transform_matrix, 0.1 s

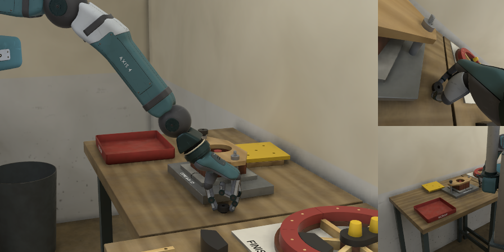R 639 392 867, 0 0 -100, 84 55 0, 14, tips 16 27 124, 15 67 125, 6 45 63. Base. Camera 1360 -546 1361, -64 73 -24, 75 66 0
matrix: -0.546 0.838 0.000 0.639 0.838 0.546 -0.003 0.392 -0.003 -0.002 -1.000 0.867; gripper: 0.014; thumb: 0.016 0.027 0.124; index: 0.015 0.067 0.125; middle: 0.006 0.045 0.063
base: 0.000 0.000 0.000

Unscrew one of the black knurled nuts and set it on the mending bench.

matrix: -0.547 0.837 0.000 0.639 0.837 0.547 -0.002 0.392 -0.002 -0.001 -1.000 0.866; gripper: 0.012
